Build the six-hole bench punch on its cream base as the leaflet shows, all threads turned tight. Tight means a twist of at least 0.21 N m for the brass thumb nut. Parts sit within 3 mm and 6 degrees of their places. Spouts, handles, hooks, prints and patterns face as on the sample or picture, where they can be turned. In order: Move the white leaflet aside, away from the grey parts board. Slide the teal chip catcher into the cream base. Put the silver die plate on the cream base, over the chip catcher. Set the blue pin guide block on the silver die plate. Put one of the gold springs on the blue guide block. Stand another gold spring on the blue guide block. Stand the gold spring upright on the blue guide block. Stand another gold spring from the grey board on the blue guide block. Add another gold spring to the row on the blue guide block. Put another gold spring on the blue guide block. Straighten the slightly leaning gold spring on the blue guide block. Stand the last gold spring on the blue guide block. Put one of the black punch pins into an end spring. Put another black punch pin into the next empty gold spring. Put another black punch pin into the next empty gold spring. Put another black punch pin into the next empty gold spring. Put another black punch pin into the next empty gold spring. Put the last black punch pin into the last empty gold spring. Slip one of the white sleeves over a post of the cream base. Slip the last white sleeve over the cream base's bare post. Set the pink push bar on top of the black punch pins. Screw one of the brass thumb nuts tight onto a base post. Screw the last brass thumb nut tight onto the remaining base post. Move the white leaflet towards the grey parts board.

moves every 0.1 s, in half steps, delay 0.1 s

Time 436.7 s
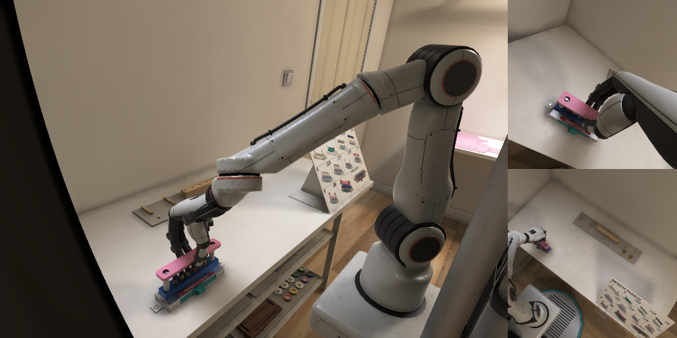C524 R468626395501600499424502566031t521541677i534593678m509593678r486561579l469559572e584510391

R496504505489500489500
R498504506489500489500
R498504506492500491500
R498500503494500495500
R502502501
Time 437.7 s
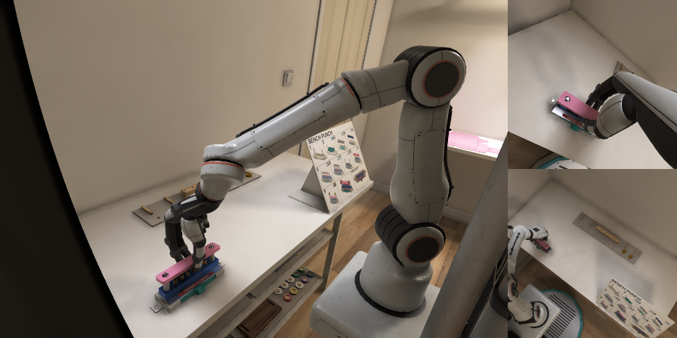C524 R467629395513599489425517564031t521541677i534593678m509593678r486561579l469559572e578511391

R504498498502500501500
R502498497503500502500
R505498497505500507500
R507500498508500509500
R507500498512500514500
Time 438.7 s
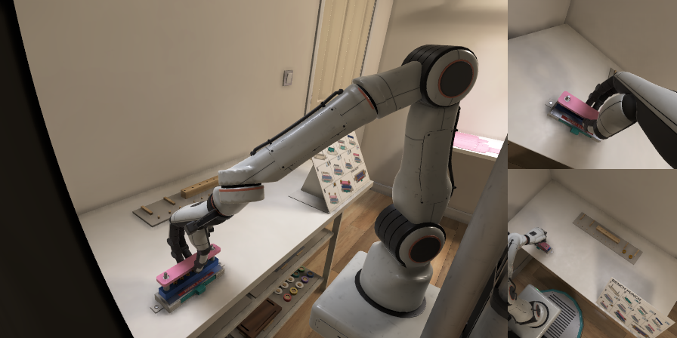C524 R468630395500600500424500565031t522541677i534593678m509593678r486561579l469559572e583510390

hold
R502500501
hold
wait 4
Rt501508499i499495499m499496499
Rt501500500i500499500m500499500
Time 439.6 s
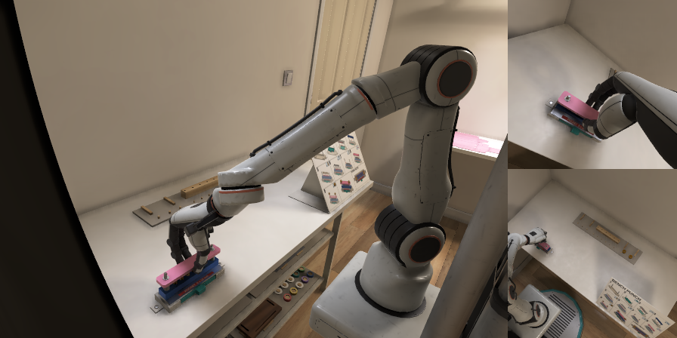C524 R468631395500600500424500565031t522541677i534593678m509593678r486561579l469559572e582510390

Rt500499500i500501500m500501500
Rt500499500i500502500m500502500
Rt500499500i500503500m500503500
Rt500498500i500503500m500503500
Rt500495500i500504500m500505500r500498505l501498503
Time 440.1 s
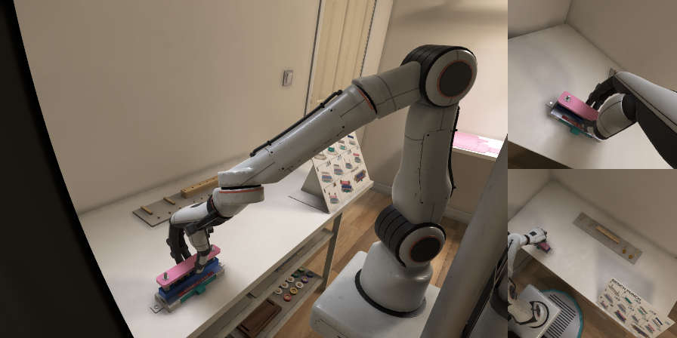C524 R468630395500600500424500565037t522538677i534596679m509596678r486561579l469559572e582510390

Rm500503500l501496505
Rr500497510l500499506
Rl500499504
Rr500500505
Rr500500503l501500502
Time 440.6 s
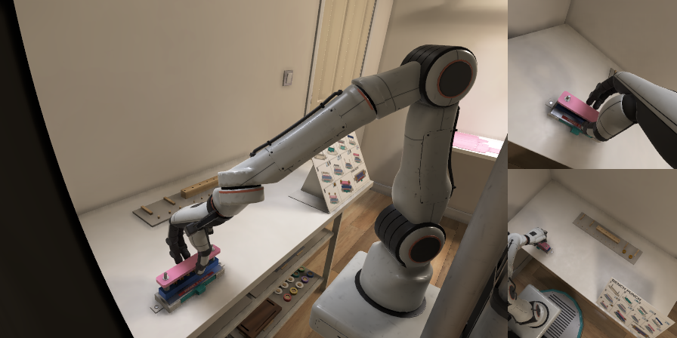C524 R468630395500600500424500565045t521534677i534599679m509600678r486557589l469557579e582510390

Rr500500503l500501504
Rr500500503l501500502
Rr500500502l500500502
Rl501499502
hold
R502494501
R502484501
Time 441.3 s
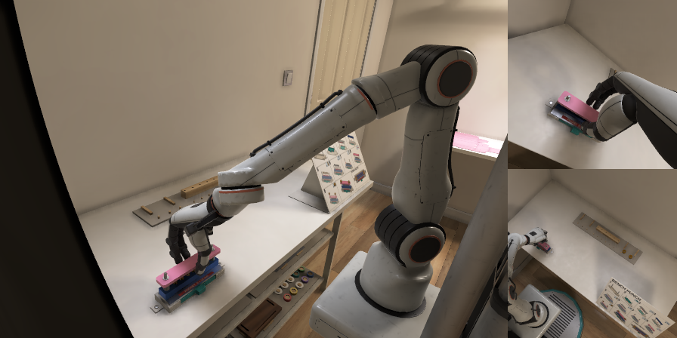C524 R468630395500600500424500565045t521534677i534599679m509600678r486558593l470556584e582510390

R502470501
R502458501
R502458501
R502466501
R502480501
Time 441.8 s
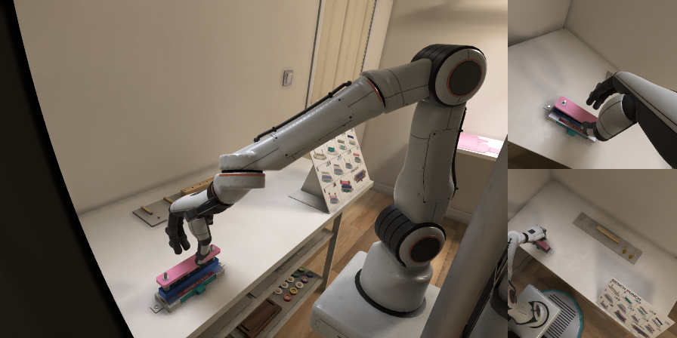C524 R468622395499600500424499565045t521534677i534599679m509600678r486558593l470556584e587510391

R502492501
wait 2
Rt500498500i499502500m500499499
Rt499488502i497514503m499487492
Rt499471502i495529502m498469468
Rt500459499i492536499m499468447
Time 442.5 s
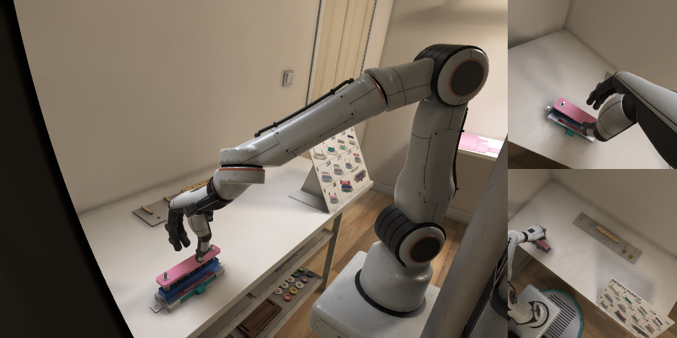C524 R468620395500600500424500565046t521533677i534601679m509599678r486558593l470556584e588510391

Rt501465497i490531496m501477442
Rt501478496i493521496m502491465
Ri496510497m501499483
Rm500500493
Rm500501495
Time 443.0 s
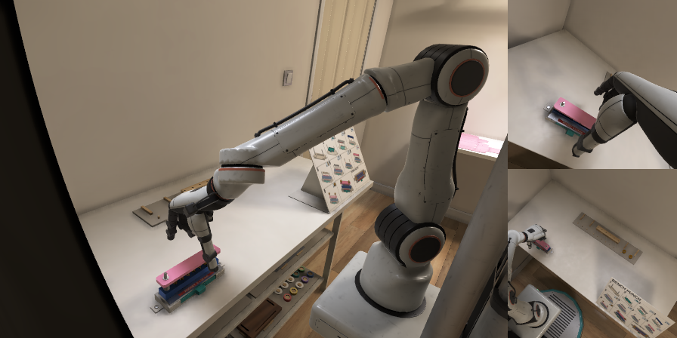C524 R468620395500600500424500565097t521486676i522647677m509561610r486558594l470556584e588510391

Rt500499500m500500498
hold
hold
R507500511t500505502i500494501
R513500523t500511502i500488501
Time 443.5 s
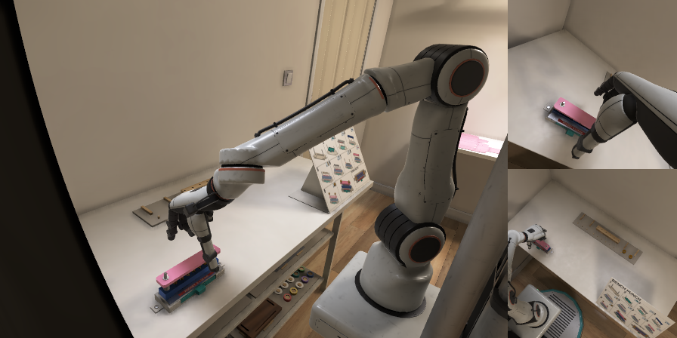C524 R468620395500600500424500565099t521484675i522646677m509562606r486558594l470556584e588510391

R520502539t500513501i500490500
R525504553t500511500i500493499
R533508572t500509499i500493499
R539510587t500511500i500489500
R540512598t500512500i500489500
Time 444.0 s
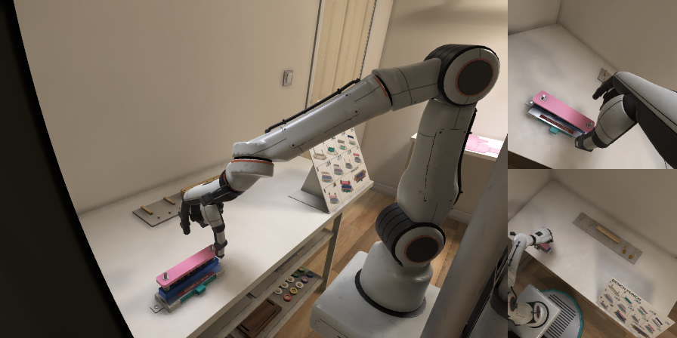C524 R474622409500600500424500565072t522502677i522628678m509562606r486558593l470556584e593509392

R539512602t500512500i500489500
R536512603t500511500i500489496
R534510603t500509498i500489490
R531510606t500509493i501488482
R527512608t500510486i502489483
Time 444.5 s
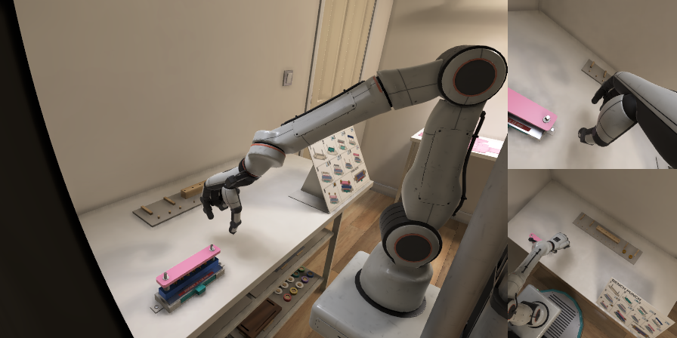C524 R482625434500600499424500565047t522518676i522610674m509562606r486558594l470556584e597509392

R523512610t500508486i502489489
R520512610t500503492i501497496
R516510609t501506491i500498499
R512510611i500498500
R509512611
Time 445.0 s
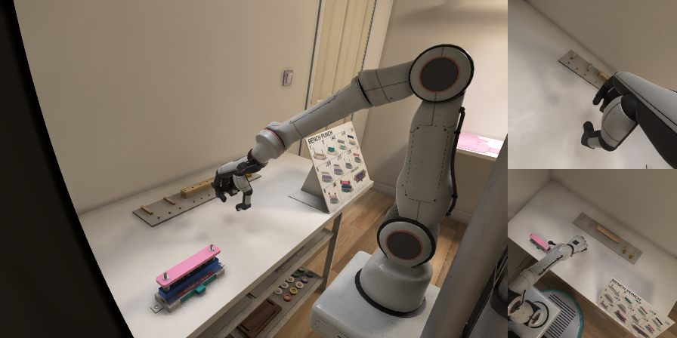C524 R488629466500600499424501565027t523531658i524598657m509562606r486558594l470556584e589510397

R508512613503500500500t501502498i500498500
R507512610t501502499
R507512607
R506512609t500502500
R504512608t500504500i500497499m500500498r500500499l500500499
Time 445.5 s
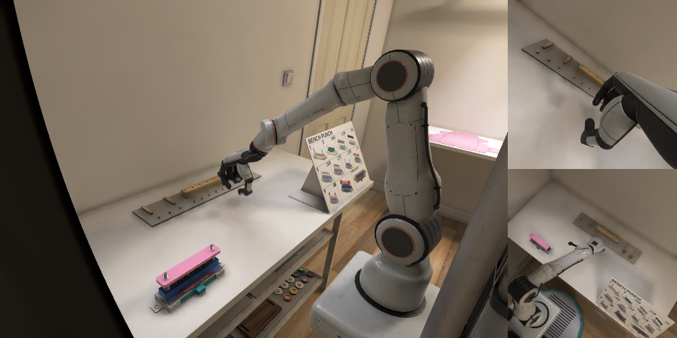C524 R490633496500600499424501565023t524535654i524596657m509562606r486558594l470556584e578513412

R505512606t500502500i500500499m499500500r500499500l500500501
R506512609m500500501
R504512608i500501500m500500501r500500501
R504512605
R504510602
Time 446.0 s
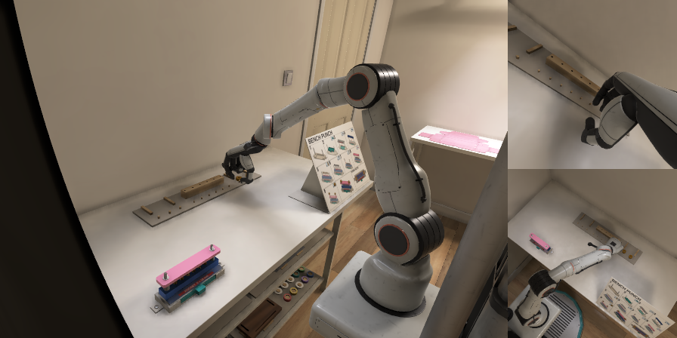C524 R491637525500600499424501565020t524538654i524596656m509562606r486557594l469556585e570522430

R504510598
R502508581
R502506562
R499502543
R501502528
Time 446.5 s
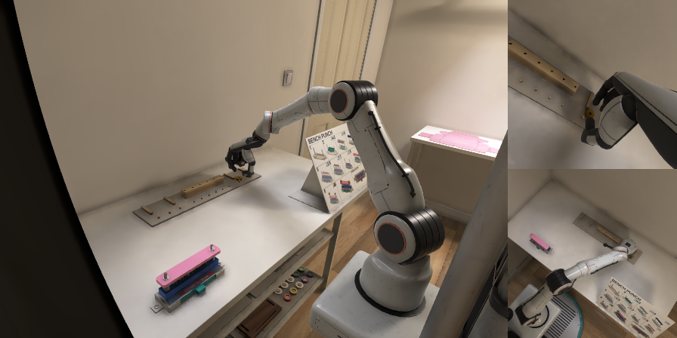C524 R492639547500600499424501565020t524538654i524596656m509562605r486557594l469556585e566534446

R500500513
hold
hold
hold
hold
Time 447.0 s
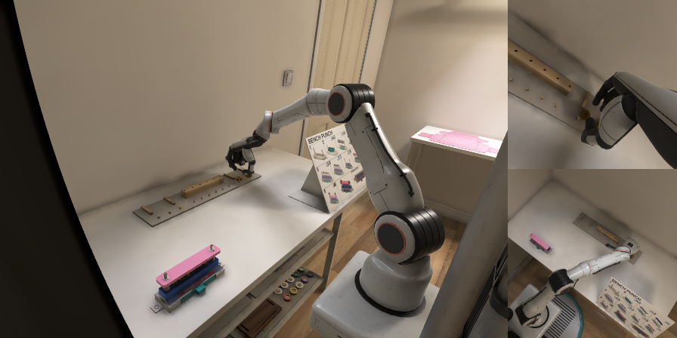C524 R492640551500600500424500565020t524538654i524596656m509562605r486557594l469556585e566536449

hold
R498496496
hold
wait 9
R501508498
R501518498500498500500
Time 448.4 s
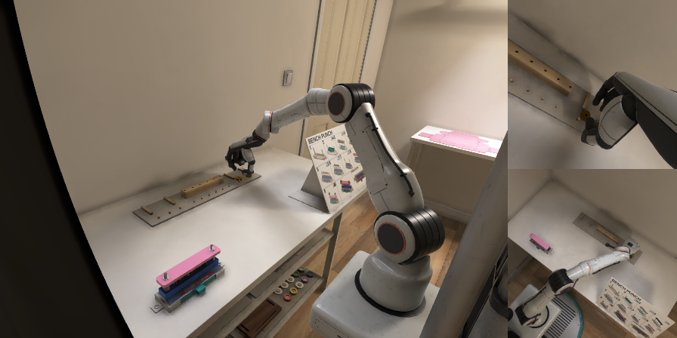C524 R492639550500600500424500565020t524538654i524596656m509562605r486557594l469556585e566536448

R501530498
R501536498
R501532498
R501520498
hold
